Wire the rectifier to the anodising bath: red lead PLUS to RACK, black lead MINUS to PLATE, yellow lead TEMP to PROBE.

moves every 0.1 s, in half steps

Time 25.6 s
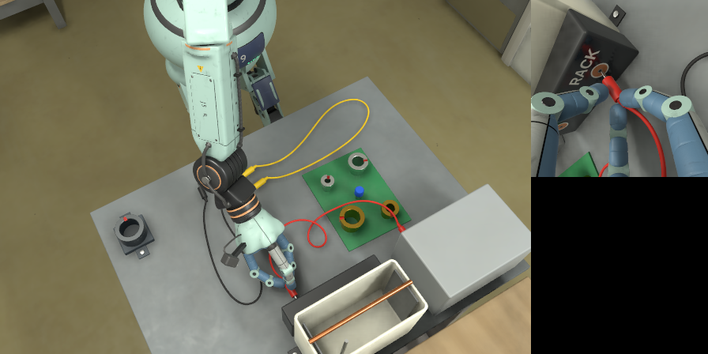C561 R496745333543567440460574554011t500479647i509504644m491504644e469630419

R508498486
R510496484
R510496484
R511498483
R511498480
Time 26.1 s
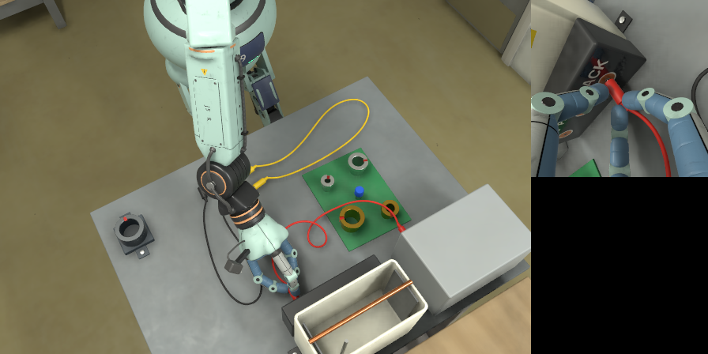C561 R498744330543568440460574554013t500479647i507508644m490506644e470631418

R512498479
R514498480i495493497
hold
Ri495494497
hold
Ri495493497
hold
R507502490
R504504496
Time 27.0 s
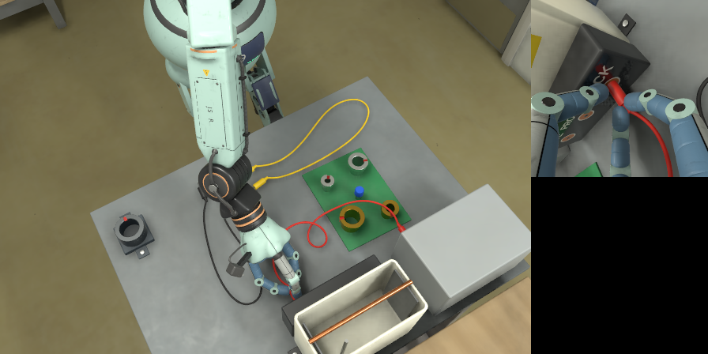C561 R499744329543568440459574554014t500479647i507510644m490507644e470631418

R500506503
R499506507
R497504506i494496497
Ri493498497m507501498
Ri493499497m508500497
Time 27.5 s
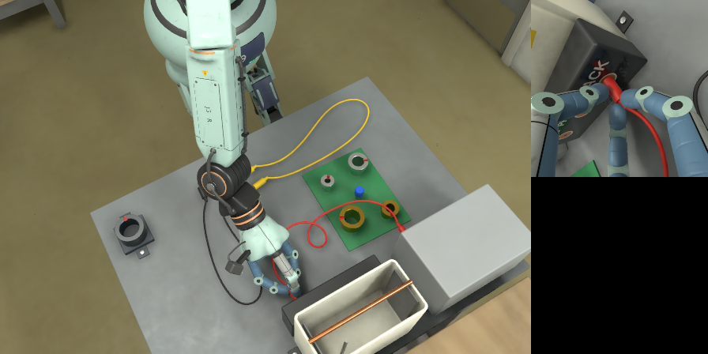C561 R498744330543567440460574554011t500479647i509505644m491503644e470631418

Rm509500496
Rm509499496
Ri511506503m489509503
Ri513508503m487511503
Ri514508503m486512504
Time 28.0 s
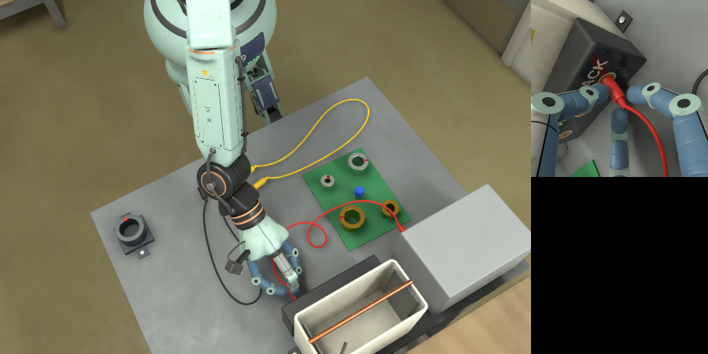C561 R498745330543567440460574554025t500479647i518510646m483510646e470631418

Ri505503501m494504501
R500494503i499500500m500499500
R496480507i497498500m503497500
R493466513501502499500
R489456517503506500500
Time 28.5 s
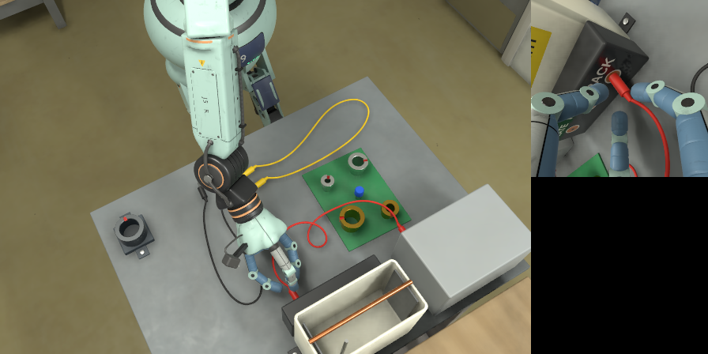C561 R497740332543567440461574555027t500479647i519511647m481511647e470628420

R485454521508514500500
R482466524516528501500
R482484524521538501500
R483496523523544500500
R483500520521546498500
